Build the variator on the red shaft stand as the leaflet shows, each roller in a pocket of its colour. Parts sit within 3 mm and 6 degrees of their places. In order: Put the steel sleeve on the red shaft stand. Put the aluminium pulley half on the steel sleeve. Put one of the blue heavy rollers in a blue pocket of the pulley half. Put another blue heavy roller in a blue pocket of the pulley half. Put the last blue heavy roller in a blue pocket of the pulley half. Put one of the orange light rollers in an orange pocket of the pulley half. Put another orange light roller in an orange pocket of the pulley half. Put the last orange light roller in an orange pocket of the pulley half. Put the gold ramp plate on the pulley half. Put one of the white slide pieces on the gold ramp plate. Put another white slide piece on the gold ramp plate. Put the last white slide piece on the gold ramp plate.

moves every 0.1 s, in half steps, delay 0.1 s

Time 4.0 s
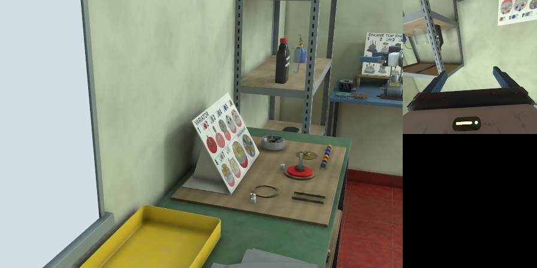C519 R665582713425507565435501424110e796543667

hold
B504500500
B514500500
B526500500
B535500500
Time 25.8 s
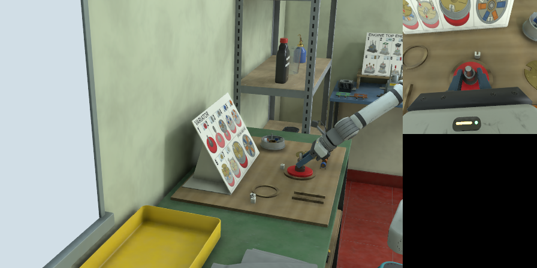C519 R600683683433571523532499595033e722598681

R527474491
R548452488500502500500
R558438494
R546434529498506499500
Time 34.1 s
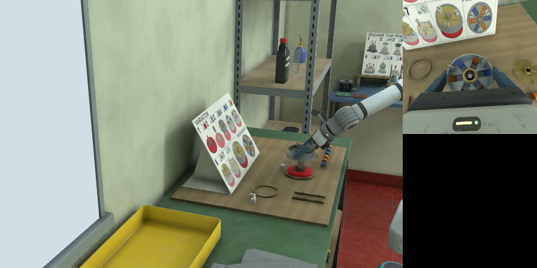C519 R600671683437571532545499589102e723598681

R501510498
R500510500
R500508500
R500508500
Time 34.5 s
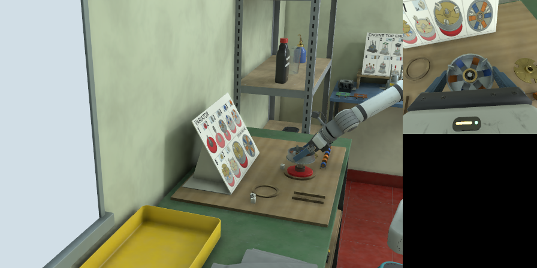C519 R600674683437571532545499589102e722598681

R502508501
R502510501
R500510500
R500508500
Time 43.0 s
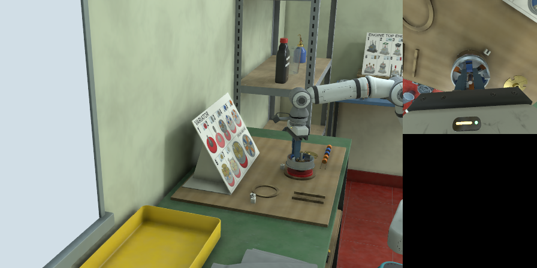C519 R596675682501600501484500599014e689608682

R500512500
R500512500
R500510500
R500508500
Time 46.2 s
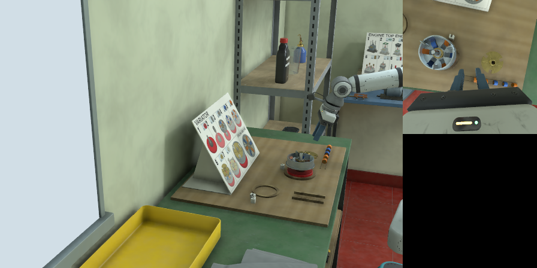C519 R624665707464592514516491598027e739598682

R574532570501518529500
R566542568500518531500
R555552563501518529500
R530560550502514520500
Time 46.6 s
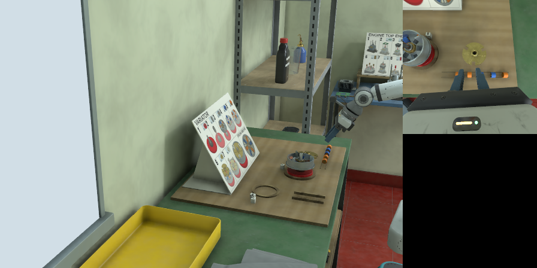C519 R639674722446582520530497595027e754600674

R505562529500508512500
R490554515
R490540508
R493522503
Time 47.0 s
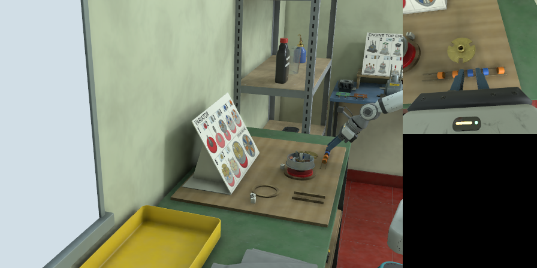C519 R640686728441577523535500594027e749599676

R497510501
hold
hold
hold
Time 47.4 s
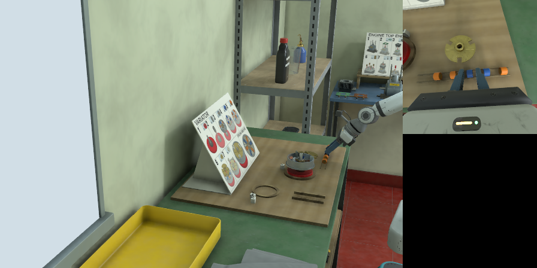C519 R640688728441577523535500594027e748599676

hold
hold
R497500501
R497500501500500500485
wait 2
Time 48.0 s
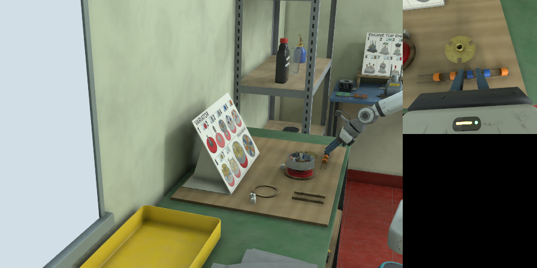C519 R640688728441577523535500594022e747599676

hold
hold
R500500500500500500496
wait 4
R498484499501498498500
R497468498502494497500
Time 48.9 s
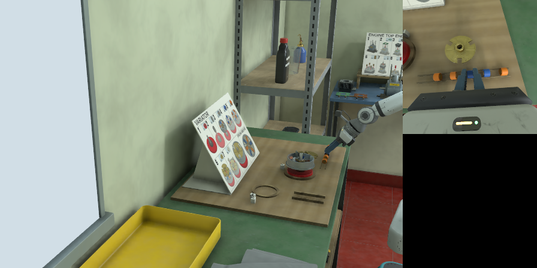C519 R640688728441577523535499594014e748599676

R494460491506486490500
R488460485512478484500
R481466478515474481500
R477472473514472478500
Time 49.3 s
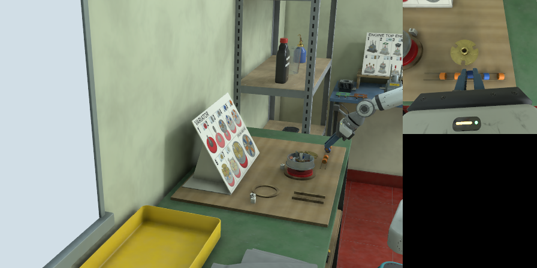C519 R638680727444580521525492596014e749599676

R474480470512470477500
R473486468511470479500
R471488467510470480500
R469490466510468480500
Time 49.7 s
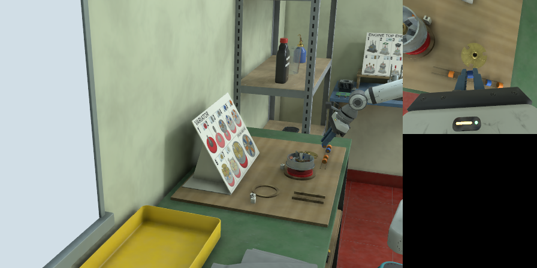C519 R632675719455588518498479598014e742598681

R470492465509468482500
R472494466507468481500
R472492466507468481500
R469492466505468482500
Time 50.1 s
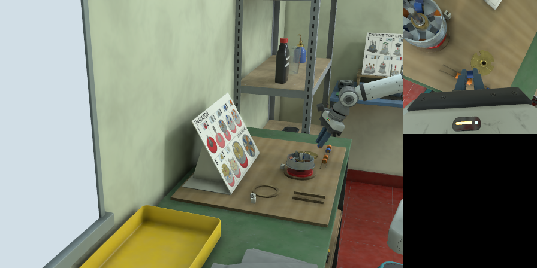C519 R625674712465593514471475593014e733598683

R471492467505466482500
R471494467505466482500
R470494465503466483500
R472494466503466483500
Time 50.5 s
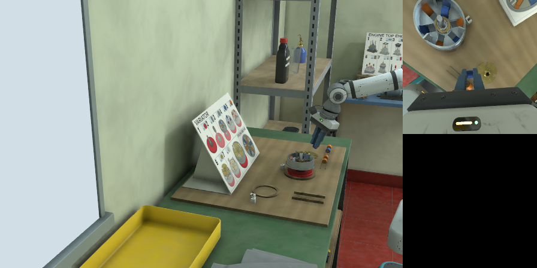C519 R619672705476597510445478581014e723598685

R472492466501466484500
R472492466501466484500
R471494467499466483500
R471494467498466485500
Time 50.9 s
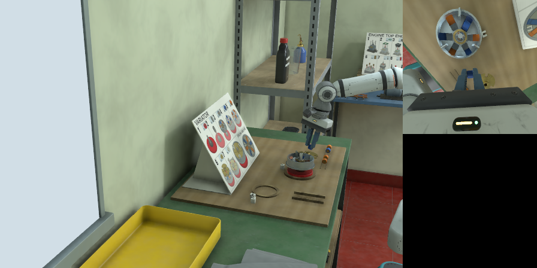C519 R612670697486599506424486563014e711600685

R469494466498466485500
R472496466497466486500
R473504468496470488500
R477510473496478491500
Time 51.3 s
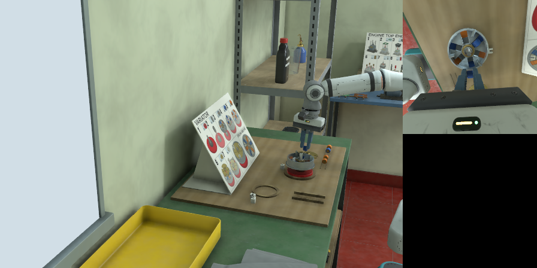C519 R606670690497600501409497542014e700604685

R486512481499486494500
R495512492
hold
hold
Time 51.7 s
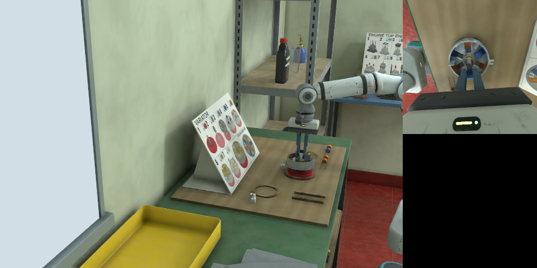C519 R603672687500600500406500534014e696605684

R500500500
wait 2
R500502500
R500504500
R500508500500502500500
R500510500
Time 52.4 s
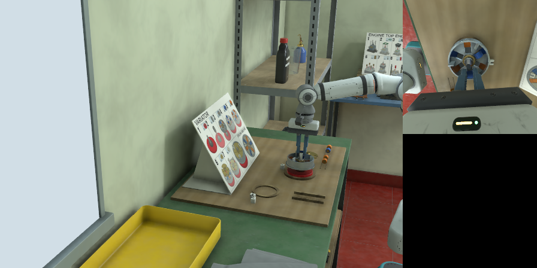C519 R603673687500600500406500534014e696605684

R500510500
R500510500
R500510500
R500512500
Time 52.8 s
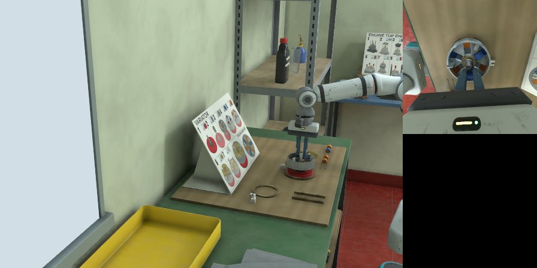C519 R603675687500600500406500535014e696605684

R502512501
R502510501
R500506500
hold
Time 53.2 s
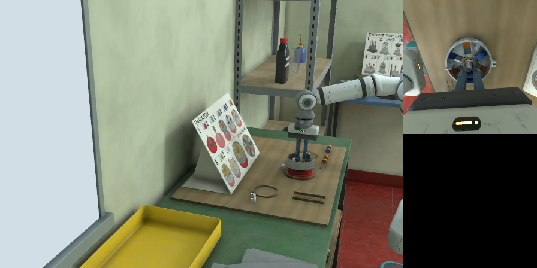C519 R603678687500600500406500535014e696605684

R498502499
hold
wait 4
R500500500499500502510
R500500500499500502504
